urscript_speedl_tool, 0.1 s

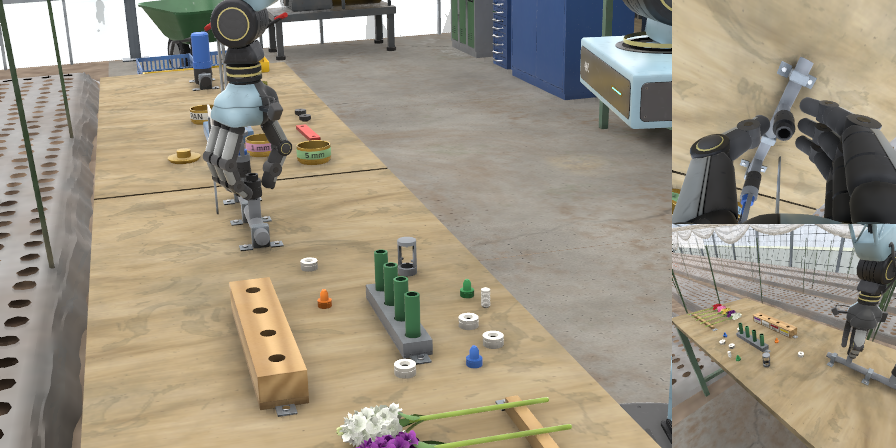R -171 500 1706, 0 100 1, -84 0 -55, 38, tips 0 -31 176, 30 29 178, 0 29 178, -30 29 178. Camera 604, -2 33 95, 100 5 0

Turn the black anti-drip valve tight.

speedl(in_tool([0.004, 0.001, 0.001, -0.02, 0.02, -1.96]), a=5)
rq_move(193)
set_thumb([0.000, 0.000, 0.000])
set_index([0.000, 0.000, 0.000])
set_middle([0.000, 0.000, 0.000])
set_ring([0.000, 0.000, 0.000])
